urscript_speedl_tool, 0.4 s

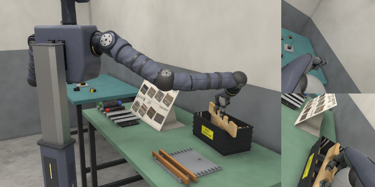R 379 435 1248, -1 100 7, -16 -7 99, 10, tips 15 29 124, 15 63 125, 7 45 63, -10 43 56, -22 41 51. L -393 126 1954, 92 24 31, 32 1 -95, 96, tips 15 12 123, 21 -106 124, 4 -106 125, -13 -107 122, -28 -104 102. Base. Camera 637, 0 26 97, 100 1 0

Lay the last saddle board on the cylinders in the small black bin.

speedl(in_tool([0.001, -0.003, -0.001, 0.00, 0.00, 0.00]), a=5) # right
rq_move(255) # right
set_thumb([0.000, 0.000, 0.000]) # right
set_index([0.000, 0.000, 0.000]) # right
set_middle([0.000, 0.000, 0.000]) # right
set_ring([0.000, 0.000, 0.000]) # right
set_little([0.000, 0.000, 0.000]) # right
speedl(in_tool([0.000, 0.000, 0.000, 0.00, 0.00, 0.00]), a=5) # left
rq_move(0) # left
set_thumb([0.000, 0.000, 0.000]) # left
set_index([0.000, 0.000, 0.000]) # left
set_middle([0.000, 0.000, 0.000]) # left
set_ring([0.000, 0.000, 0.000]) # left
set_little([0.000, 0.000, 0.000]) # left
set_base([-0.118, -0.009, 0.403])
